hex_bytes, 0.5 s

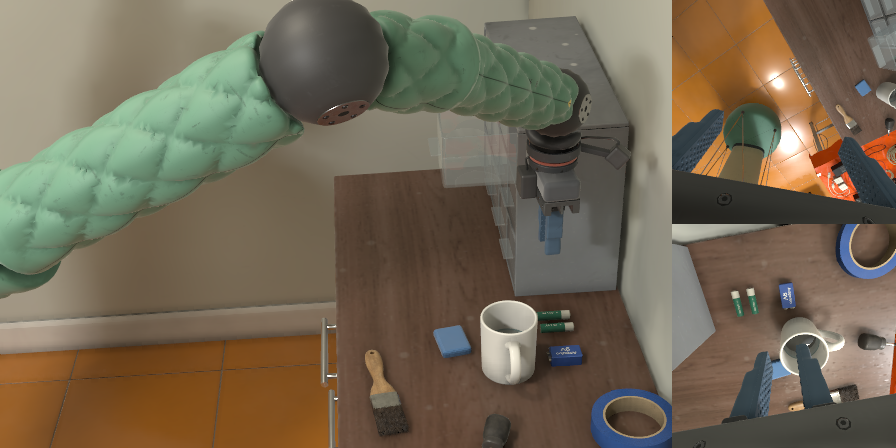R 232 858 1262, -1 100 -1, 8 -1 -100, 24. L -133 515 1538, 0 100 0, 71 0 -70, 110. Camera 1065, -4 54 84, 100 7 0

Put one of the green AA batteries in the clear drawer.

8AB5CCCF98188038BECF180180A802800800801000
